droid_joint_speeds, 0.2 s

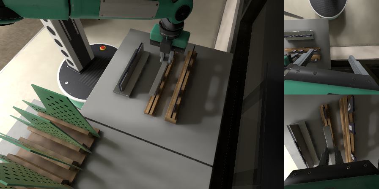R joints 111 21 -119 87 -68 71 -44, 639 -87 119, 0 0 -100, 98 20 0, 17. L joints 97 35 -64 110 -73 115 -99, 482 138 318, 0 0 -100, 0 100 0, 110. Torso joints 504. Camera 808 -467 593, -30 39 -87, 83 56 -3

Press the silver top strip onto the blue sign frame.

[0.25, 0.18, -0.12, 0.85, -0.08, -0.27, 0.51, 1.00, -0.01, 0.00, 0.00, 0.01, -0.01, -0.01, 0.00, 0.00, 0.006]
